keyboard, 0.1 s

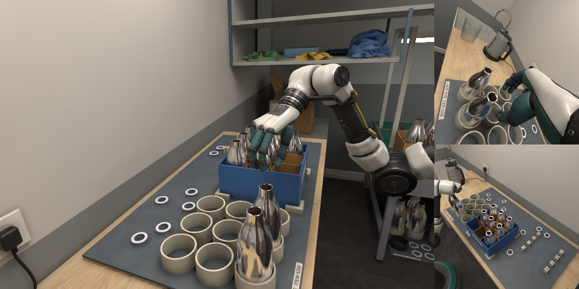R 105 259 539, -19 97 -15, -77 -25 -59, 45, tips 15 17 124, 24 77 126, 6 77 126, -10 40 66, -22 39 59. Base. Camera 1409, -2 36 93, 100 5 0

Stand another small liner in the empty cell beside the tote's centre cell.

> a2 f6 s6
